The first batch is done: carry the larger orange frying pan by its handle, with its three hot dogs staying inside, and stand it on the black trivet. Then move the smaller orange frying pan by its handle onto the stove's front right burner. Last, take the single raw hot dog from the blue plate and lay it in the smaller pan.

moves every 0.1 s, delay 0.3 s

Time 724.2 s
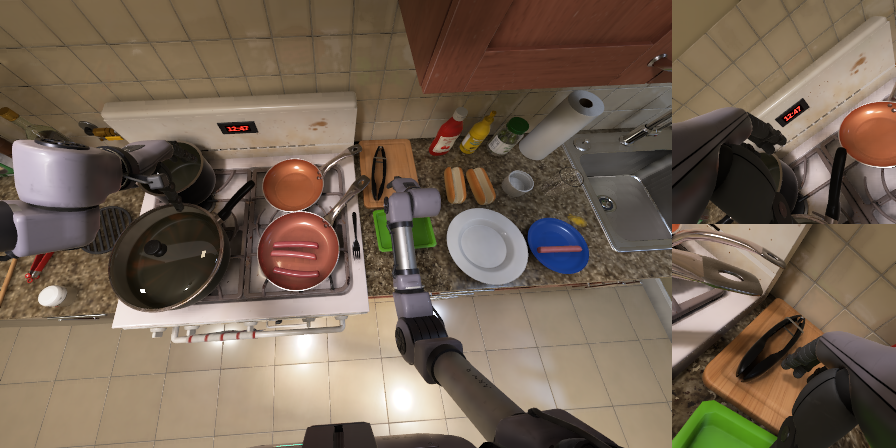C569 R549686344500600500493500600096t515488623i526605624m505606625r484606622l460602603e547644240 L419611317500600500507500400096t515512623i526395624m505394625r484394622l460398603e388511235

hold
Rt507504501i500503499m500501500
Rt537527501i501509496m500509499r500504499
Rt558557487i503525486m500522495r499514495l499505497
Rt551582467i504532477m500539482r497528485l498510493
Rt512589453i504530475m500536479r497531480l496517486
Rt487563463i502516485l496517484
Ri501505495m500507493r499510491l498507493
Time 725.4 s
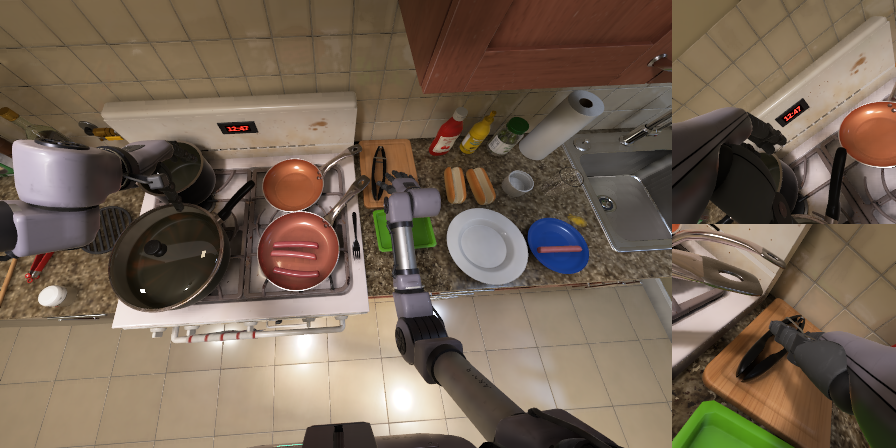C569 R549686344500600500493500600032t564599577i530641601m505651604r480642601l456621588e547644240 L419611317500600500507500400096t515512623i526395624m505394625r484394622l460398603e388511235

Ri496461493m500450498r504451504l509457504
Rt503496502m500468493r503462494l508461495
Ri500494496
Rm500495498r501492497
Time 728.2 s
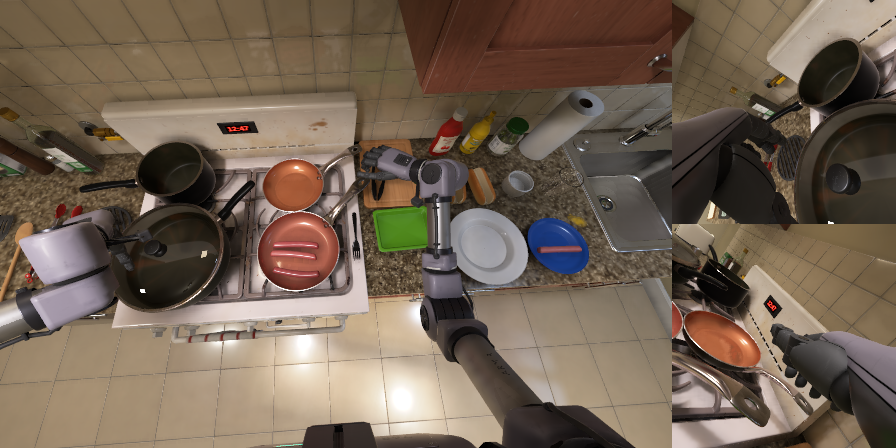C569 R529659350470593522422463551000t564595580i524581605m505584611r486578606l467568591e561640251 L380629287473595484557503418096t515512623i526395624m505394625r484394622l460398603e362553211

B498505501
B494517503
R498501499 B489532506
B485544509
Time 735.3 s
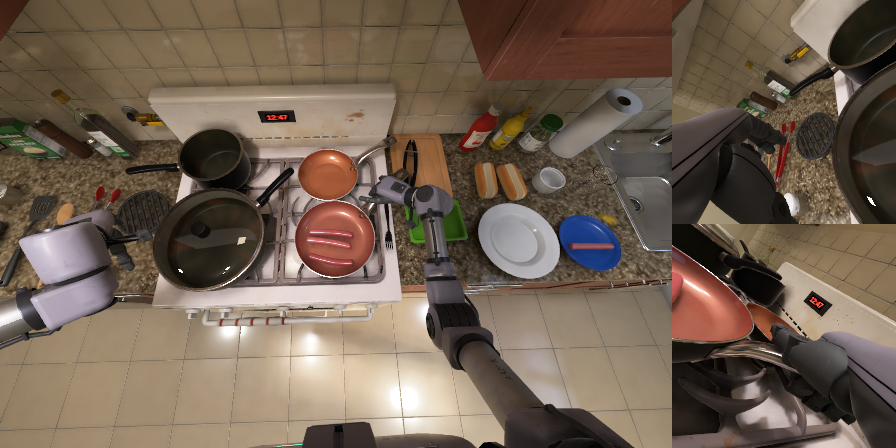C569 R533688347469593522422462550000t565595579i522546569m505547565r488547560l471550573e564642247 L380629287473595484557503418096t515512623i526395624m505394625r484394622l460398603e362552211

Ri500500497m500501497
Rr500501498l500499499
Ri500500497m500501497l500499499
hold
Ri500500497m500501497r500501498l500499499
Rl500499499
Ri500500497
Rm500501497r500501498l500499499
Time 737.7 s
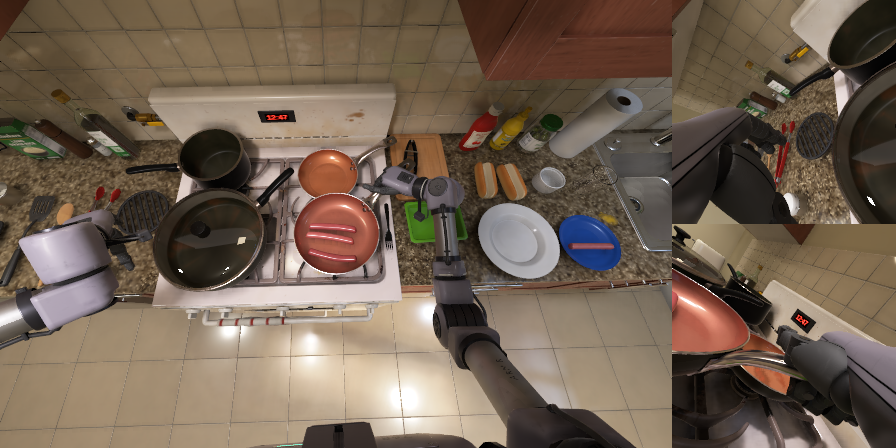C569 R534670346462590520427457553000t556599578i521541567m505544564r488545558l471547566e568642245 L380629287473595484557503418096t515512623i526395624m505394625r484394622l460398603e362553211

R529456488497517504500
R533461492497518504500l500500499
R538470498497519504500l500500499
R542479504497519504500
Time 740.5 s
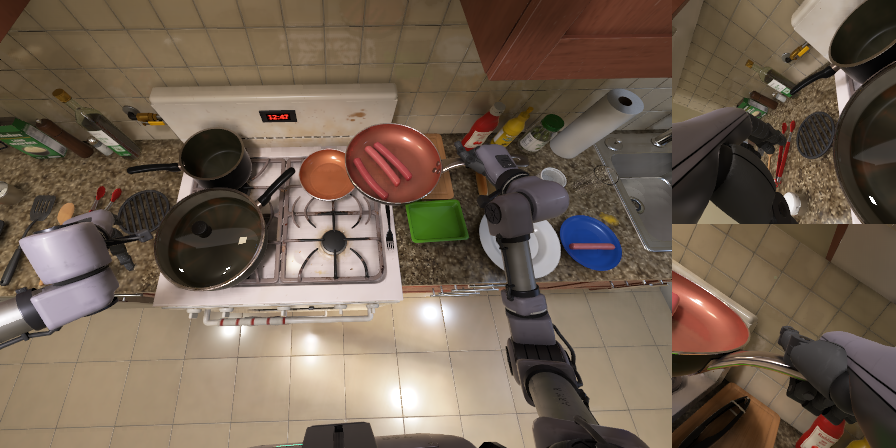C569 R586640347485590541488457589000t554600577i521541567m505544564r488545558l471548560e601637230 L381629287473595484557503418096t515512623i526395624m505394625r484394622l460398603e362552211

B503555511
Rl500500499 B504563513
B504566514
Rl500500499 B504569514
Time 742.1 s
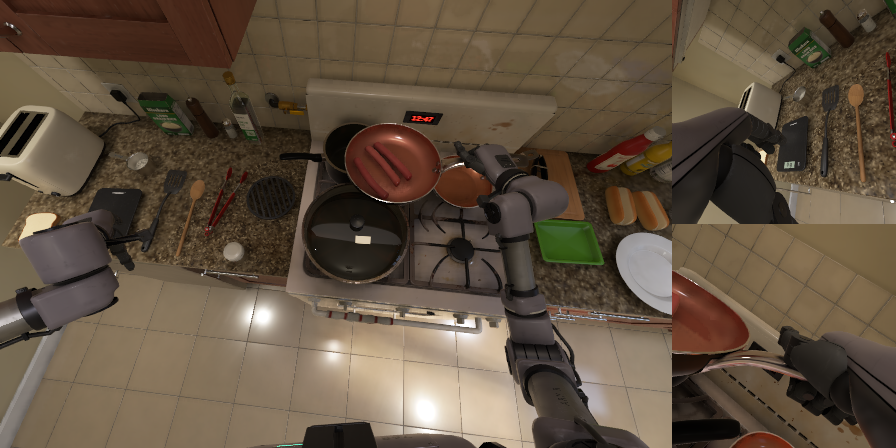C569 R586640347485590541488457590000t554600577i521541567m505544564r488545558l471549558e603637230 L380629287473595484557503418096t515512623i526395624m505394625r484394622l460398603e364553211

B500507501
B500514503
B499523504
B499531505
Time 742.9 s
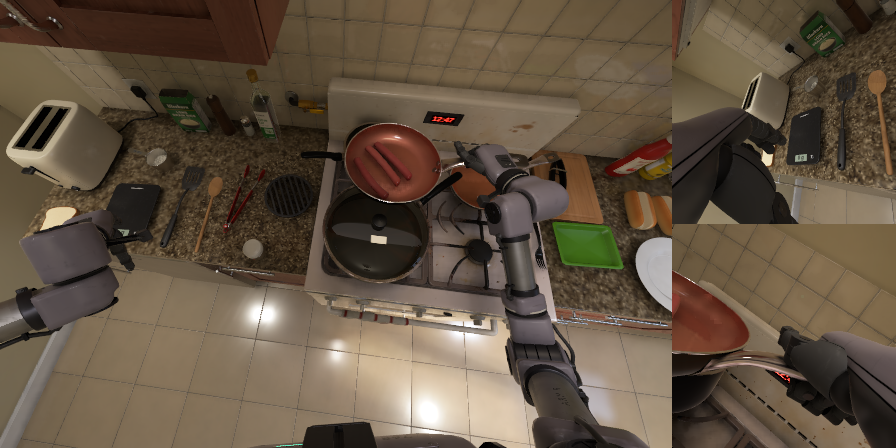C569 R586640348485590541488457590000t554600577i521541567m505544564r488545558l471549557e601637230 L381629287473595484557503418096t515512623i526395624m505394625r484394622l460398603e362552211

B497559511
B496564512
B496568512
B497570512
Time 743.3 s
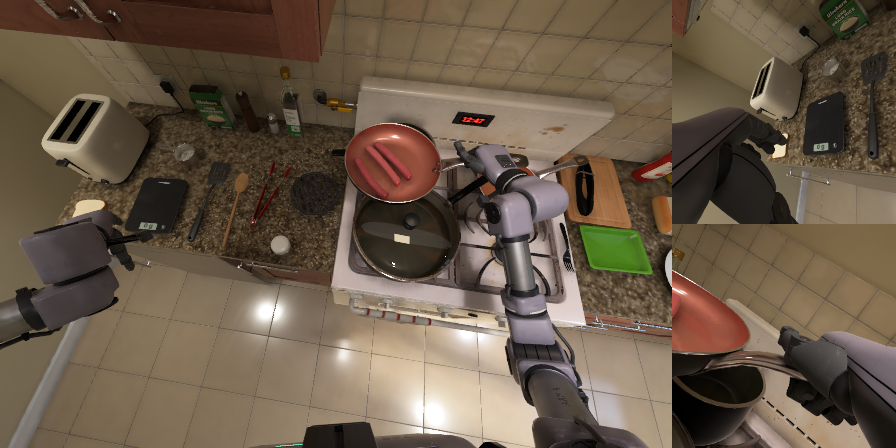C569 R586640348485590541488457590000t554600577i521541567m505544564r488545558l471549557e601637230 L381629287473595484557503418096t515512623i526395624m505394625r484394622l460398603e362552211

B497574513
B496575514
B496575514
B496575513
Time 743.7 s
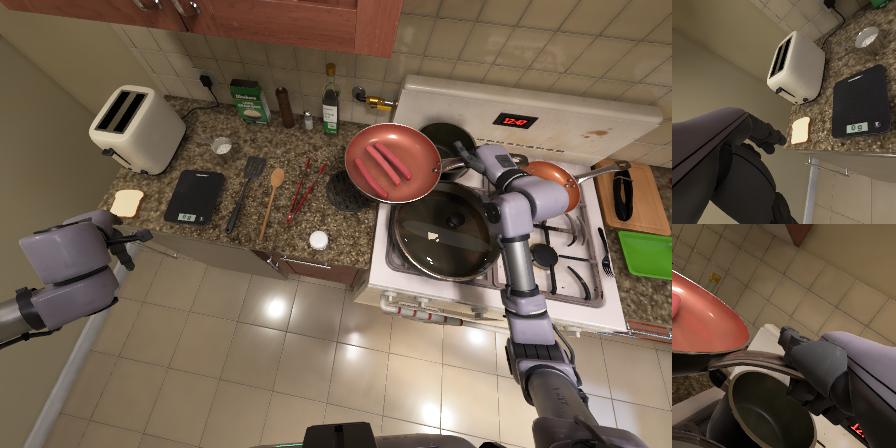C569 R586640348485590541488457590000t554600577i521541567m505544564r488545558l471549557e605637230 L381629287473595484557503418096t515512623i526395624m505394625r484394622l460398603e366552212

B496576513
B496574513
B496572513
B497568513
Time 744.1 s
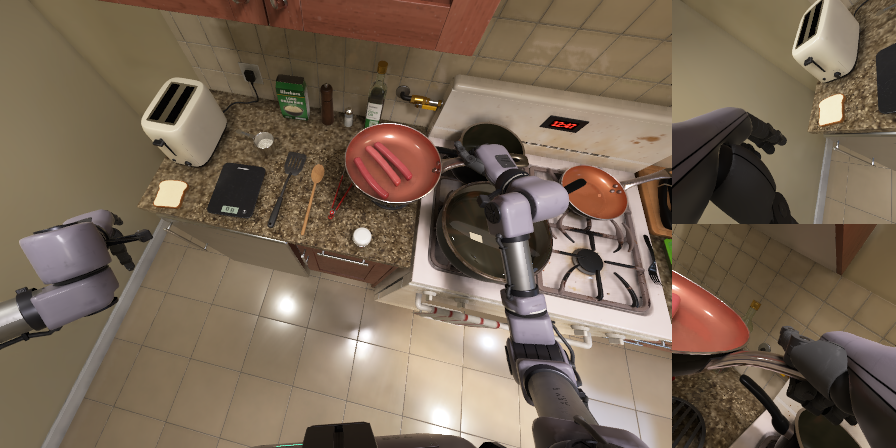C569 R586640348485590541488457590000t554600577i521541567m505544564r488545558l471549557e601637230 L380629287473595484557503418096t515512623i526395624m505394625r484394622l460398603e363552211

B497564512
B497561511
B497556510
B498551509
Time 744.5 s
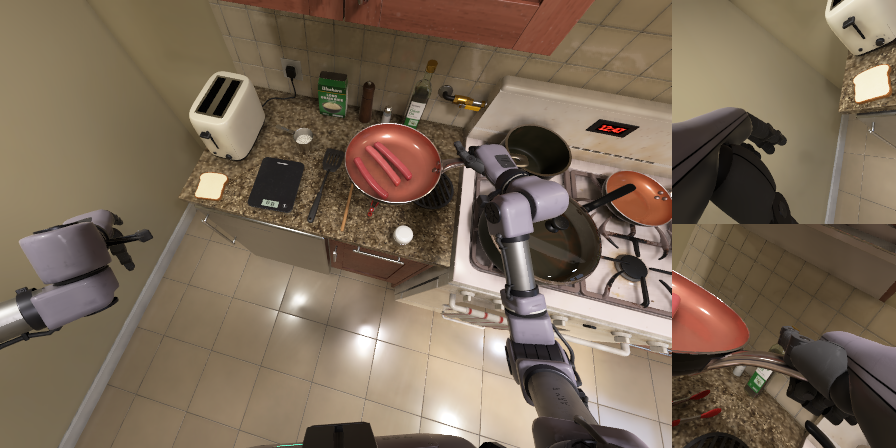C569 R586640348485590541488457590000t554600577i521541567m505544564r488545558l471549557e601637230 L380629287473595484557503418096t515512623i526395624m505394625r484394622l460398603e362553211

B498545508
B498539507
B498532506
B499525504
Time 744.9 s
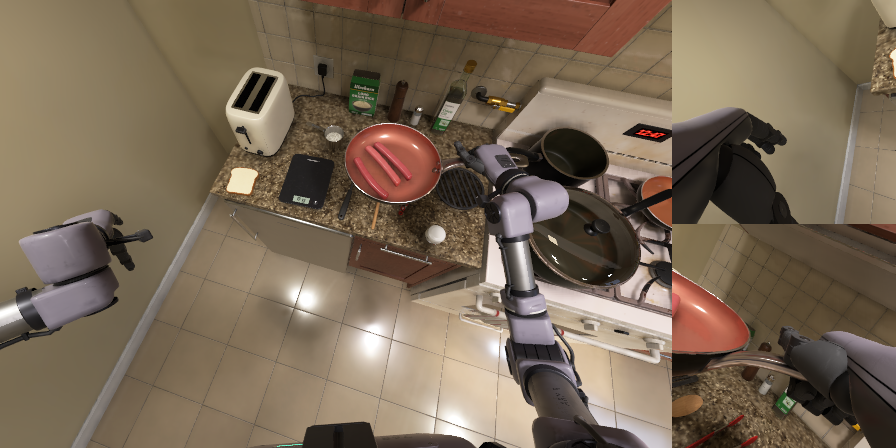C569 R586640347485590541488457590000t554600577i521541567m505544564r488545558l471549557e603637230 L380629287473595484557503418096t515512623i526395624m505394625r484394622l460398603e365553211

B500518503
B500510502
hold
hold
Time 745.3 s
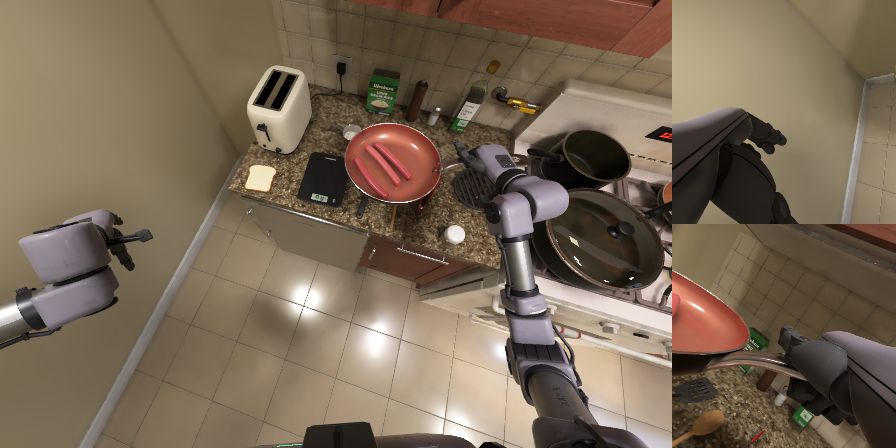C569 R586640347485590541488457590000t554600577i521541567m505544564r488545558l471549557e601637230 L380629287473595484557503418096t515512623i526395624m505394625r484394622l460398603e363553211

hold
hold
hold
R502499498500504505500
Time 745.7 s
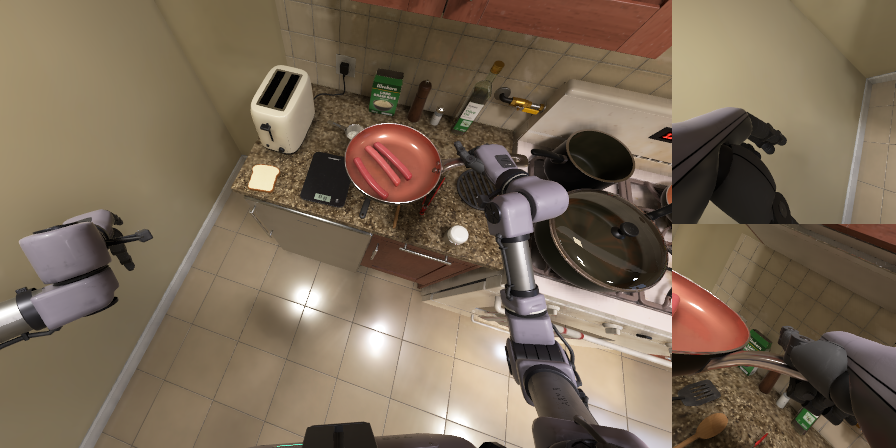C569 R586640348485590541488457590000t554600577i521541567m505544564r488545558l471549557e601637230 L380629287473595484557503418096t515512623i526395624m505394625r484394622l460398603e362553211

R504500495500508505500
R505502491500512504500
R505502490500514504500
R506503489500517504500
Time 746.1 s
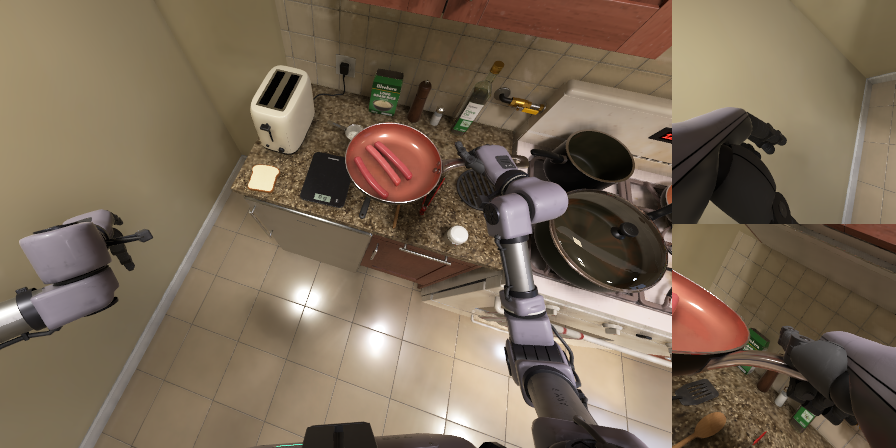C569 R587641347487590542493457590000t554600577i521541567m505544564r488545558l471549557e600638229 L380629287473595484557503418096t515512623i526395624m505394625r484394622l460398603e362552211

R507503488500519504500
R507504487500520504500
R508504488501519504500
R508504487501519504500
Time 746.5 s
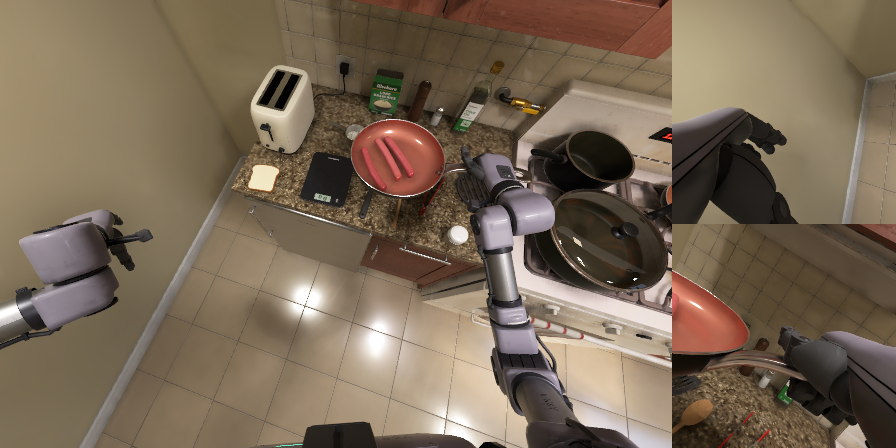C569 R590643342497590543514458590000t554600577i521541567m505544564r488545558l471549557e592642225 L380629287473595484557503418096t515512623i526395624m505394625r484394622l460398603e362552211

R508503487501519503500
R507504488501520503500
R508504488501520503500
R508504488502520503500
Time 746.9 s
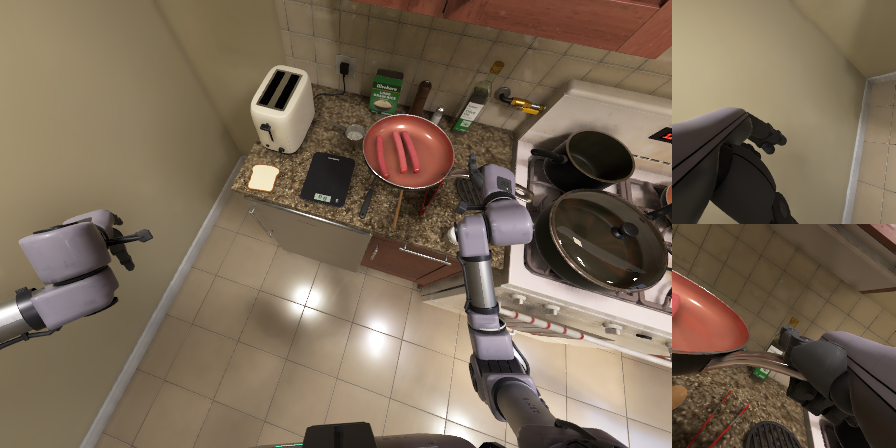C569 R594645337507590542534458584000t554600577i521541567m505544564r488545558l471549557e585646222 L380629287473595484557503418096t515512623i526395624m505394625r484394622l460398603e362552211

R508503488502520503500
R508504489502519502500
R508503489502520502500
R508504489502520502500
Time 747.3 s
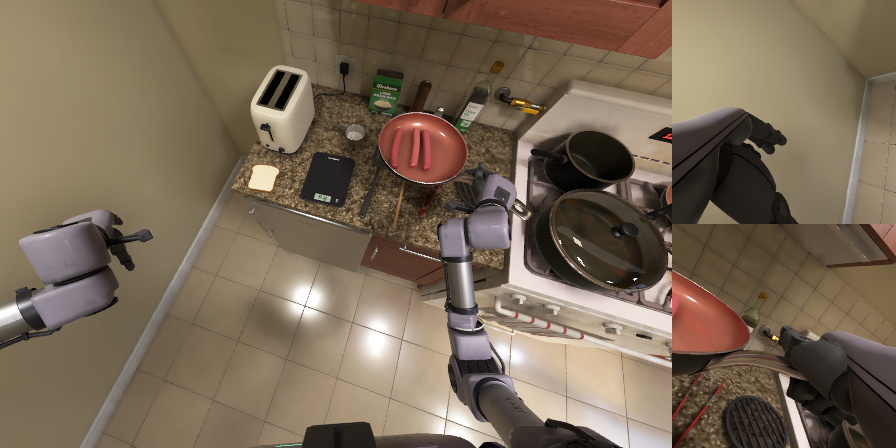C569 R597648331519591538556458572000t554600577i521541567m505544564r488545558l471549557e575648221 L380629287473595484557503418096t515512623i526395624m505394625r484394622l460398603e362552211

R508506489503520502500
R506513491503520502500
R504522493503520501500
R500533496503519501500
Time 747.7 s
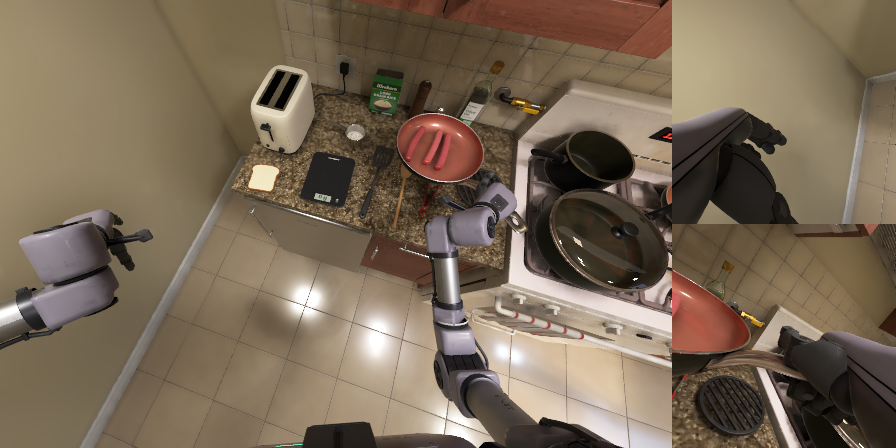C569 R601652326530591529575459552000t554600577i521541567m505544564r488545558l471549557e566649223 L380629287473595484557503418096t515512623i526395624m505394625r484394622l460398603e362552211

R499541499503518501500
R503547499504517501500
R509545499504515501500
R519537497504512501500
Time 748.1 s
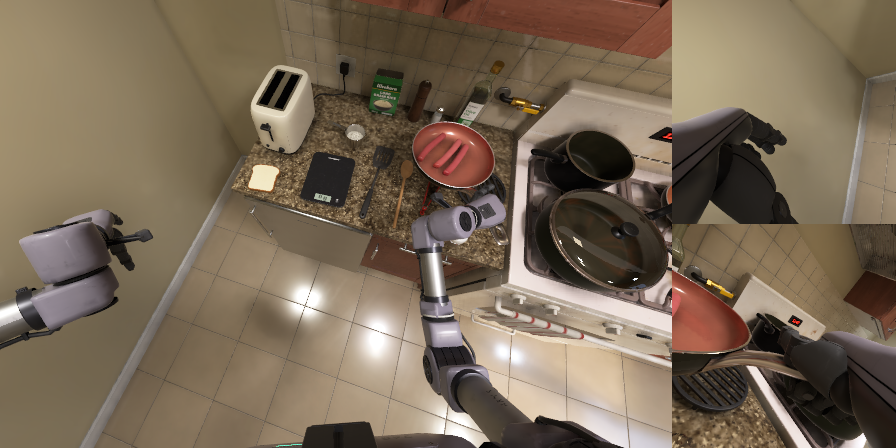C569 R602663323536591520585459533000t554600577i521541567m505544564r488545558l471549557e562649225 L380629287473595484557503418096t515512623i526395624m505394625r484394622l460398603e362552211

R527527496504508501500
R534517494505505501500
R537512493
R537509493505502500500
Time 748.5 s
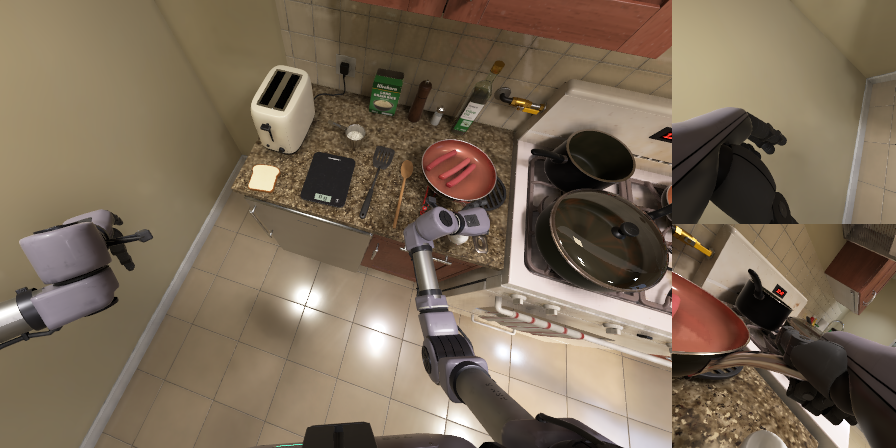C569 R608682321540591511590459517000t554600577i521541567m505544564r488545558l471549557e562648230 L380629287472595484557503418096t515512623i526395624m505394625r484394622l460398603e363552211

R536508493
R530507495505501500500
R522506496
R513507498
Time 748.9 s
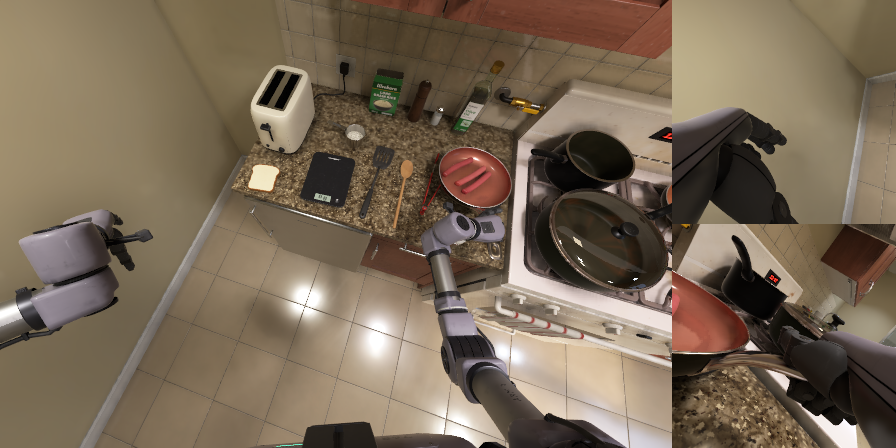C569 R623688319540591509590459513000t554600577i521541567m505544564r488545558l471549557e572647230 L380629287473595484557503418096t515512623i526395624m505394625r484394622l460398603e362553211

R506508499
R502508500
R500508500506500499500
R500505501506500498500
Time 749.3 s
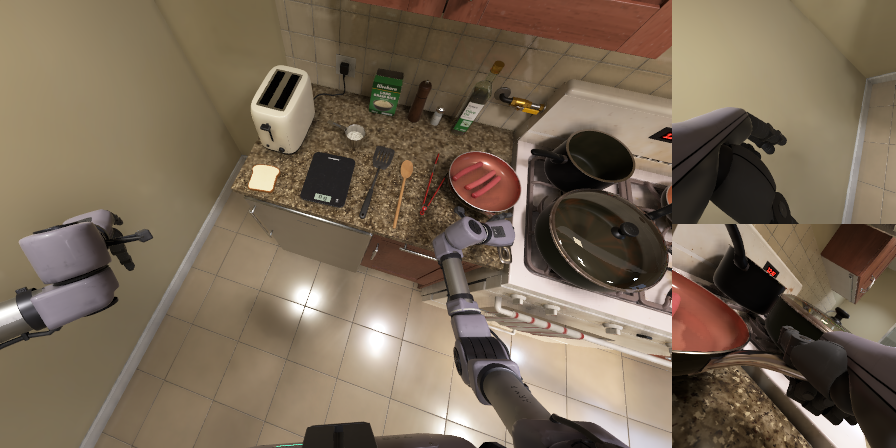C569 R631692317540591509591459512000t554600577i521541567m505544564r488545558l471549557e578646229 L380629287473595484557503418096t515512623i526395624m505394625r484394622l460398603e362552211

Ri500502495
Rl500500499
hold
R500500500502500498500i500501497m500502496r500501498
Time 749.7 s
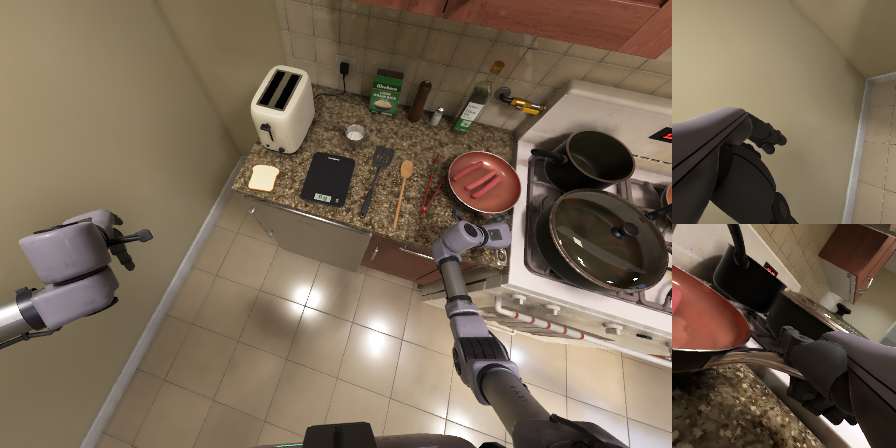C569 R631695317542590512590457511000t554600577i522541566m505544563r488545558l471549557e578646229 L380629287473595484557503418096t515512623i526395624m505394625r484394622l460398603e362552211

Rt502500501i500504507m500501509r500499509l500499506
R500500501502500499500t507498502i501518529m500515534r500511534l500503522
Rt508497502i502534537m500535545r499526544l497518532
Rt507496501i502532528m500537536r498534536l496522527
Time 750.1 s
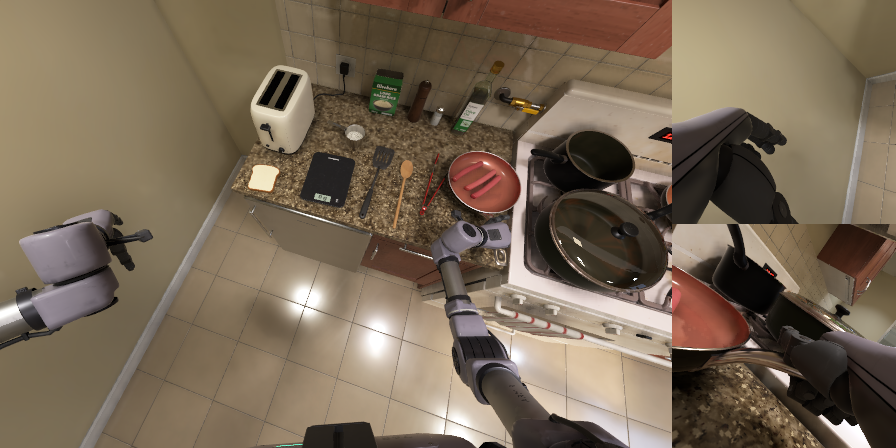C569 R631696317543589511589456511000t554600577i522541566m505544563r488545558l471549557e577646230 L380629287473595484557503418096t515512623i526395624m505394625r484394622l460398603e362552211

Rl497517513
Ri501511503m500512504r499513505l499507503
Rm500505501
R500501498i500504501
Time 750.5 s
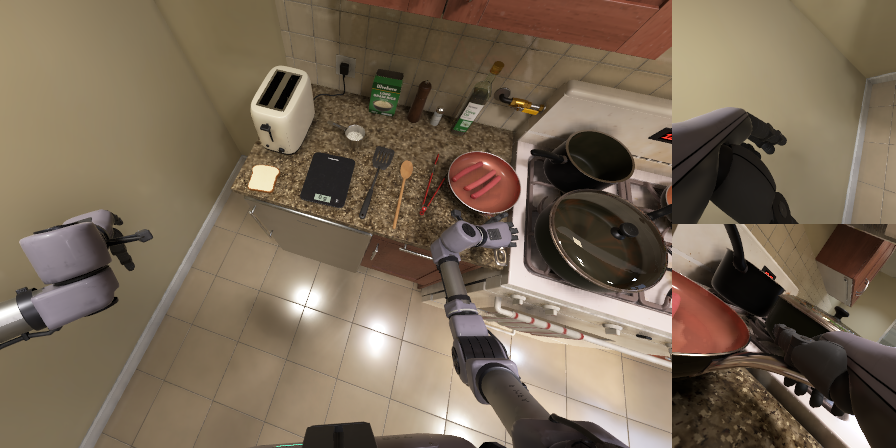C569 R631695318543589513589455511000t563596579i524574603m505579610r486574605l467567591e577646230 L380629287473595484557503418096t515512623i526395624m505394625r484394622l460398603e362552211

R502492498
R504481497
R504468498
R501459500500499500500
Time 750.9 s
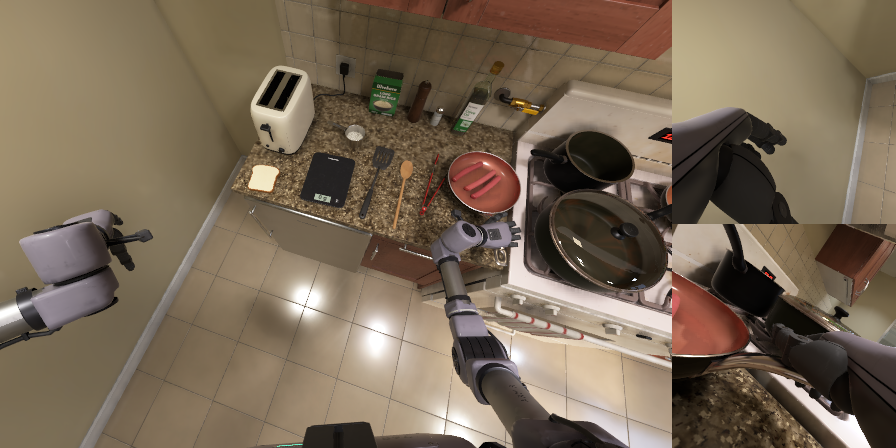C569 R631694318543589513589455511000t564595579i524580605m505584611r486578606l467568591e577646229 L380629287473595484557503418096t515512623i526395624m505394625r484394622l460398603e362552211

R496456504500494500500
R491460506499488499500
R486471508498484499500
R484481509498482500500
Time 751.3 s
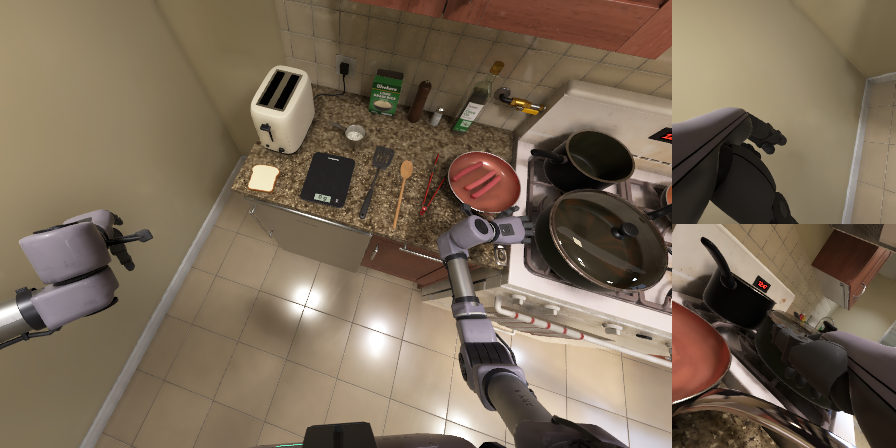C569 R632680317543589514589455512000t564595579i524580605m505584611r486578606l467568591e581646227 L380629287473595484557503418096t515512623i526395624m505394625r484394622l460398603e362553211

R484487510499482500500
R484488510499482499500
R484488510499481499500
R484487510499481500500
